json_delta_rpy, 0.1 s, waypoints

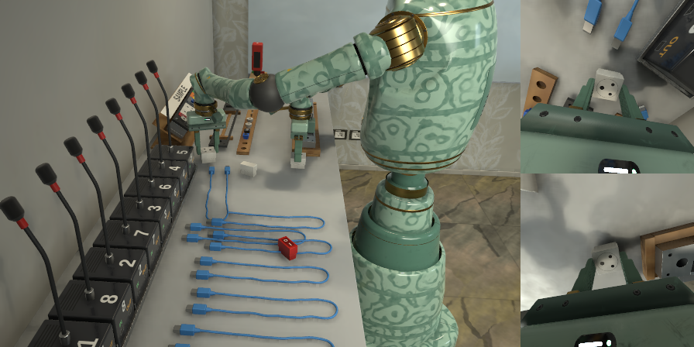R 319 98 838, 0 0 -100, 28 -96 0, 44. L 586 175 837, 0 0 -100, 80 61 0, 44. Base. Camera -71 1377 1474, 33 -82 -47, -93 -38 1

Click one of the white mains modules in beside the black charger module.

{"right": {"position": {"x": 0.5, "y": -0.1, "z": -0.4}, "rotation": {"roll": 0.1, "pitch": -0.1, "yaw": 0.4}, "grip": 0.31}, "left": {"position": {"x": -0.2, "y": -0.5, "z": 0.8}, "rotation": {"roll": -0.1, "pitch": 0.2, "yaw": -0.6}, "grip": 0.31}, "base": {"forward": 0.1, "left": 0.3, "turn_left": 0.0}}
